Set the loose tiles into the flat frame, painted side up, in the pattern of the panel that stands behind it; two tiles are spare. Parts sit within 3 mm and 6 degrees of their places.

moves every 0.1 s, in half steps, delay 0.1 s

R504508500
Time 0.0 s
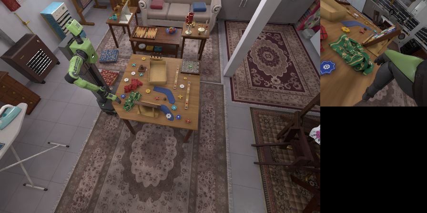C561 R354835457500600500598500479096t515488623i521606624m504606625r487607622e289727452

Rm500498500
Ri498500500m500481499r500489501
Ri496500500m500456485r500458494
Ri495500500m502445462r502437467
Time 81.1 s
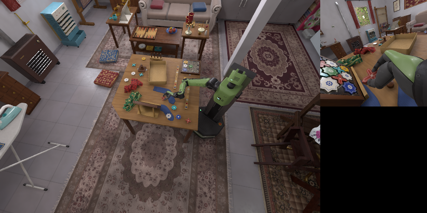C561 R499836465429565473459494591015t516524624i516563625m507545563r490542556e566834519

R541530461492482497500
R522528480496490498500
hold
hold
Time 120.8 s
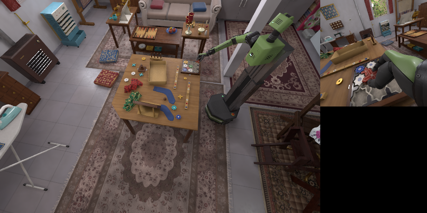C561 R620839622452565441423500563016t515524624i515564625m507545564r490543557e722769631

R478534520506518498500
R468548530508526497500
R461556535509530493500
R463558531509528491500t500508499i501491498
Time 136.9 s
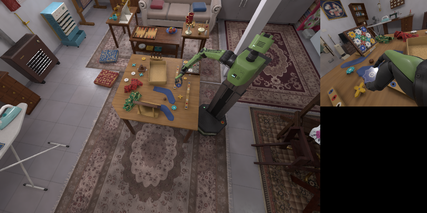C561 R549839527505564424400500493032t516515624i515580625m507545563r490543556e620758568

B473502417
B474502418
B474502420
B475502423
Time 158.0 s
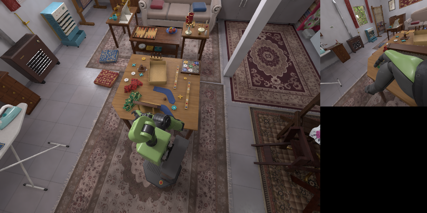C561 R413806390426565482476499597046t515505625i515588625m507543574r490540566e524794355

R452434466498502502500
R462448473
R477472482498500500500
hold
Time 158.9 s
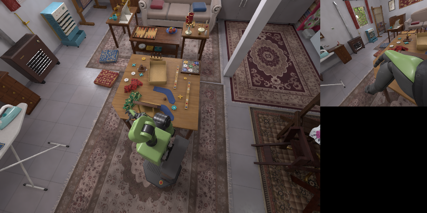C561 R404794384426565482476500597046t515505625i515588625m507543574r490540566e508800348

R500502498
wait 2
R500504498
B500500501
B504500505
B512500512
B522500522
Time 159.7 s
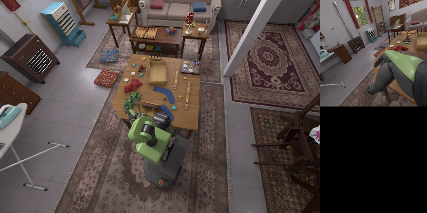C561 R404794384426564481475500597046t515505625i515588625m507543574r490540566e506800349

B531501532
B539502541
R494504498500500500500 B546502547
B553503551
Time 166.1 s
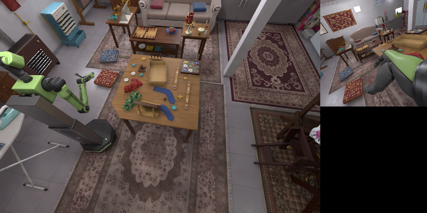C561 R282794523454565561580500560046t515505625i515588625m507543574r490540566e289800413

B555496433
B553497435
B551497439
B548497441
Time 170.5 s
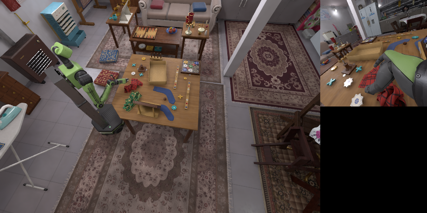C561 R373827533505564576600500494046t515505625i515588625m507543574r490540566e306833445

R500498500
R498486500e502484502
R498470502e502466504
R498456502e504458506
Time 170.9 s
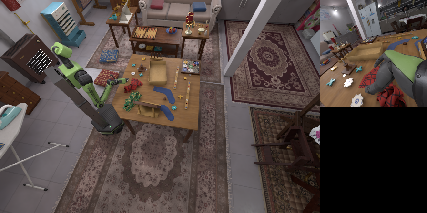C561 R373825533505564576600500494046t515505625i515588625m507543574r490540566e307832445

R500454500e506460506
R500456500e506460504
R500460500e502460504
R498464502e500460504
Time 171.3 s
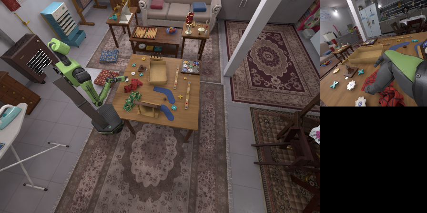C561 R373814533505564576600500493046t515505625i515588625m507543574r490540566e307821445

R498464502e502460504
R500466500e500460502
R500476500e496458498
hold
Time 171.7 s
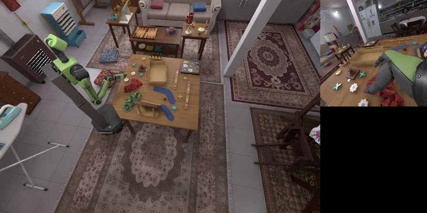C561 R373806533505564576600500494046t515505625i515588625m507543574r490540566e307812445

hold
hold
R500500502
hold
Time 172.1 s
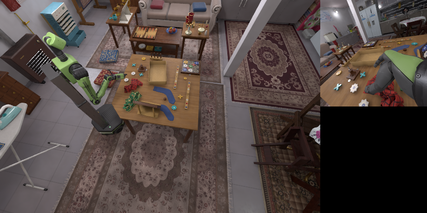C561 R373805533505564576600500494046t515505625i515588625m507543574r490540566e306811445

B500500501
B502500507
B506500518
B509500532
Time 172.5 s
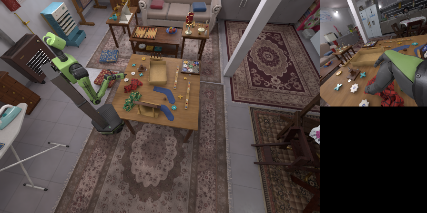C561 R373805534504564576600500494046t515505625i515588625m507543574r490540566e307811445

R500504506 B512501545
B516501555
R498502504500500500500 B519501562
B520501569
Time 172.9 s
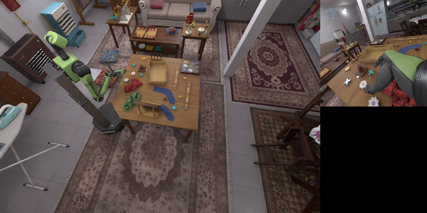C561 R369805551495564576600500506046t515505625i515588625m507543574r490540566e314811455

B521502575
B523502579
B523502579
B523502578
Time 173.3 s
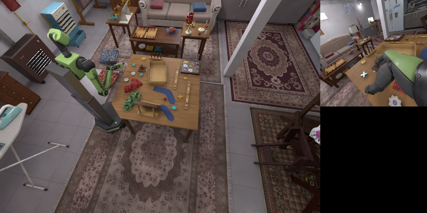C561 R355805583476564573595500531046t515505625i515588625m507543574r490540566e326811480

B522502575
B521502569
B518501562
B515501552
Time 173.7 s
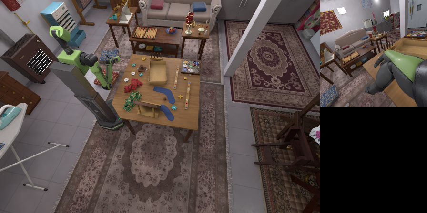C561 R336805608461564566586500551046t515505625i515588625m507543574r490540566e330811500

B512501542
B510501531
R500502498 B506501519
hold
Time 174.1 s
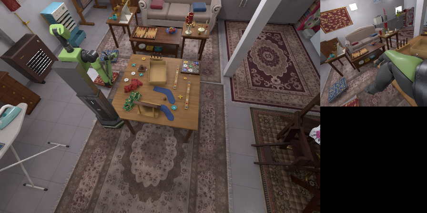C561 R325805619454564561580500560046t515505625i515588625m507543574r490540566e331811509

R500502496
hold
hold
hold
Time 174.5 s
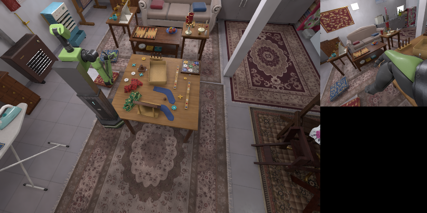C561 R324805620453564561580500561046t515505625i515588625m507543574r490540566e331811510

hold
hold
R502504498 B500500500
R514516503500502498500
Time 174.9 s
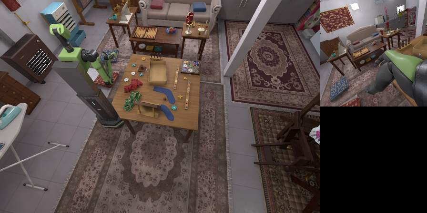C561 R324805620454564561580500561046t515505625i515588625m507543574r490540566e331811510

R532532506498504498500
R550552504498504496500
R562570501498504496500
R569576493498504496500
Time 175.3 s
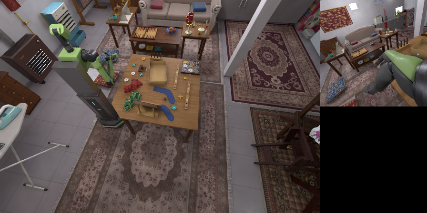C561 R332813621456566561581499559046t515505625i515588625m507543574r490540566e344807506

R571576487
R574572482498502498500
R578570478496502498500
R578566474
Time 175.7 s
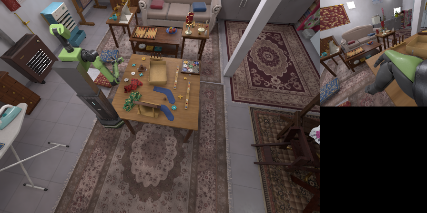C561 R348829618458568561582499558046t515505625i515588625m507543574r490540566e359799500

R579562470496500500500
R581558466494500500500
R583554464
R585550460494498500500
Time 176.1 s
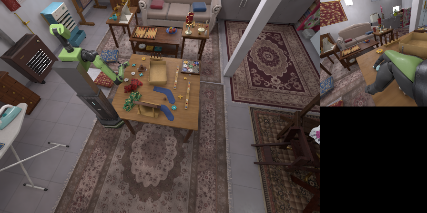C561 R365842610458570559582500558046t515505625i515588625m507543574r490540566e371789497

R585544458494498500500
R588538457494498500500
R588536455496498500500
R588532453496498500500
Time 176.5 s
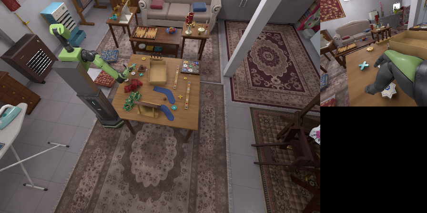C561 R384850600457572555581502559046t515505625i515588625m507543574r490540566e380779496

R588526453496498500500
R590522453
R590518453498498498500
R586516452
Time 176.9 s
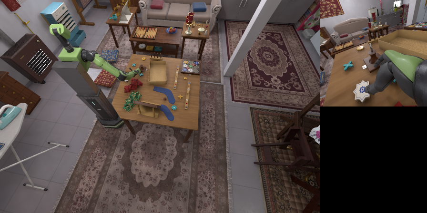C561 R400854591456573553580504560046t515505625i515588625m507543574r490540566e384774497

R578514456500502496500
R561514469
R542514481502504496500
R521514492
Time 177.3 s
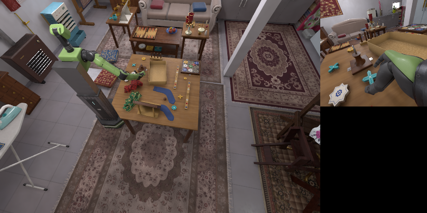C561 R416856581458573553580502560046t515505625i515588625m507543574r490540566e386773498

R508510501500500498500
hold
hold
R502506502
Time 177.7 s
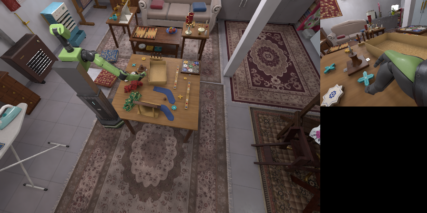C561 R419857580460574554580500559046t515505625i515588625m507543574r490540566e385774499

hold
hold
R504504502
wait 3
R492516521500508500500t500504500i500495500
R483526537500518500500
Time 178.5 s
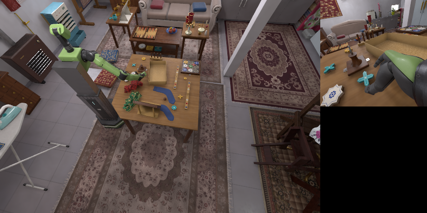C561 R419857580460574554581500559045t515505625i515588625m507543574r490540566e384775499

R481536541500520500500t500504500i500495500
R483540535500518500500t500504500i500495500
R490538525500514500500i500495500
R497532512500510500500t500503500i500495500
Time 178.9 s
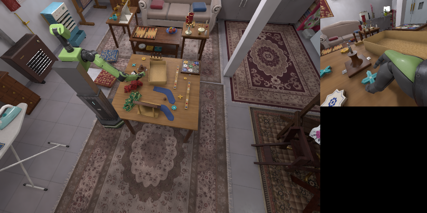C561 R415864588468573560588500547037t515510625i515581625m507543574r490540566e378784502

R502522504t500503500i500495500
R502512502t500504500i500495500
Rt500504500i500495500
Rt500504500i500495500
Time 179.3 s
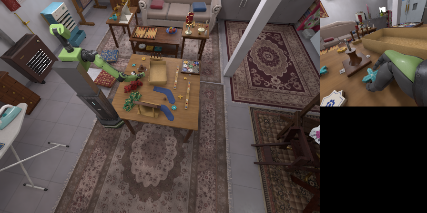C561 R415867588470573561590500545030t515514625i515575625m507543574r490540566e376786503

Rt500504500i500495500
Rt500505500i500495500
Rt500505500i500495500
Rt500505500i500495500
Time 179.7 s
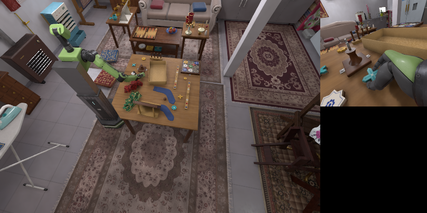C561 R415867588470573561590500545022t515519625i515569625m507543574r490540566e376786503

Rt500505500i500495500
Rt500505500i500495500
Rt500503499i500497499
Rt500509498i501491497m500500498r500501498
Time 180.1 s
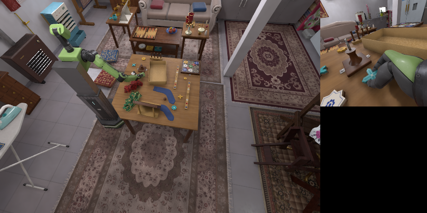C561 R415867588470573561590500545017t515523625i515566626m507543574r490540566e376786503

Rt501515496i502485495m500500497r500500497
Rt501517496i502483495m500500497r500500497
Rt502517496i503483495m500500497r500500497
R502494502498498500500t501517496m500500497r500500497
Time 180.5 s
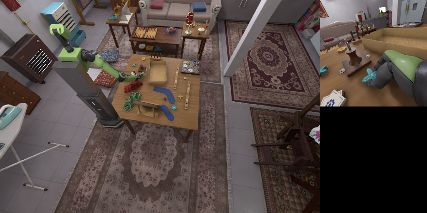C561 R415867588470573561590500545014t515524624i515564625m507544571r490540563e376786503

R500482504m500500497r500500497
R487466511500492502500m500500497r500500497
R472454520500488504500
R450452526500484504500t502517496m500500497r500501497
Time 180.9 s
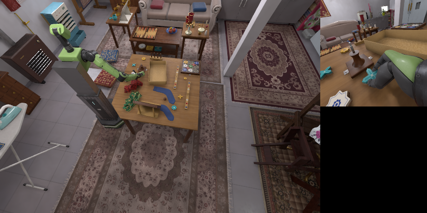C561 R413861590467574559588501548014t515524624i516563625m507544567r490540559e379783501

R428456529502482506500
R416460528502480506500m500500497
R412464523502480506500m500501498r500501499
R412468521504482504500
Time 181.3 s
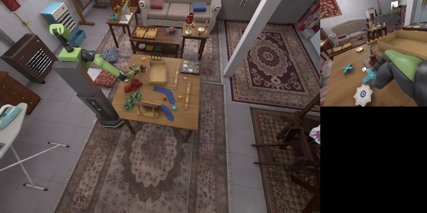C561 R397851595456572554580504559014t515525624i516564625m507544564r490541557e384775498

R410470519504484504500
R409472515504484504500t503517496i502484495m500501499r500501499
R407472511506484504500
R405474507506486504500
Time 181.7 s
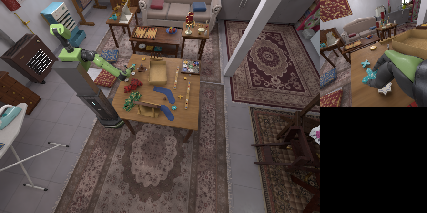C561 R374843598447569550572505570015t516525624i516564625m507545563r490543556e384773494

R407476505508488503500
R420486502510490501500
R438498499510494501500
R464502501
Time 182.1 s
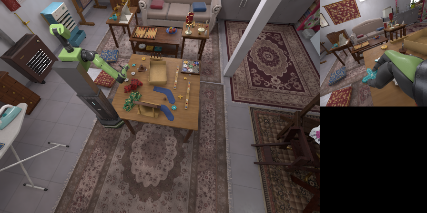C561 R358839598443565550567501574015t516525624i516564625m507545563r490543555e380777491

hold
hold
hold
B497500496
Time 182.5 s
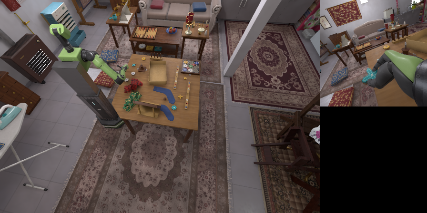C561 R355839598443565551567500575015t516525624i516564625m507545563r490543555e376780489

B487500483
R500504500 B474501465
B462502448
B455502439
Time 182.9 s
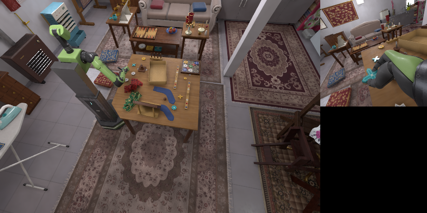C561 R363839581448565555573501568015t516525624i516564625m507545563r490543555e373779470

R498502498 B452503437
B454503439
B461502448
B472501463
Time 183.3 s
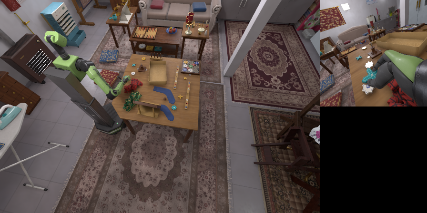C561 R371839547458564564583500555015t516525624i516564625m507545563r490543555e365779441

B485500480
R501506510 B494500496
B496500506
B491500511
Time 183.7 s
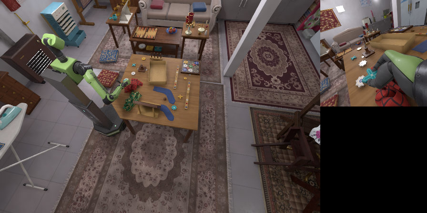C561 R372839536461564566586500551015t516525624i516564625m507545563r490543555e358779426

R498502500 B484500516
B478500522
R496502500 B473500528
B469499533
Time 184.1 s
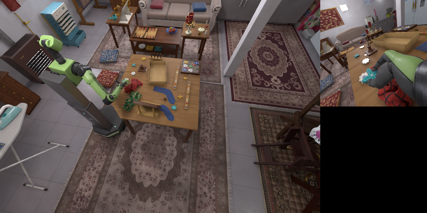C561 R364839534457564563583500556015t516525624i516564625m507545563r490543555e358779424

B464499539
B459499542
B454498546
B450498551
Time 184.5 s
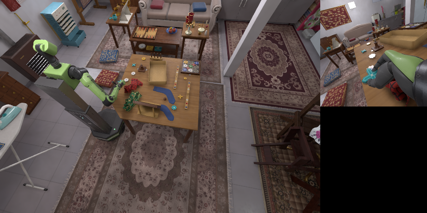C561 R353839531450565558576501565015t516525624i516564625m507545563r490543555e359780421

B447497555
R500504504 B443497559
B440496562
B437496564
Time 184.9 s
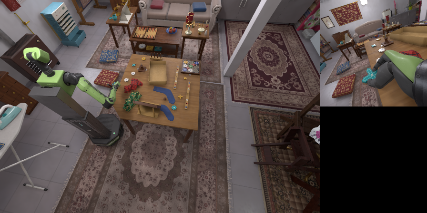C561 R336839522441565549564500576015t516525624i516564625m507545563r490543555e360780415

B434496567
B431495569
B429495572
B428495572
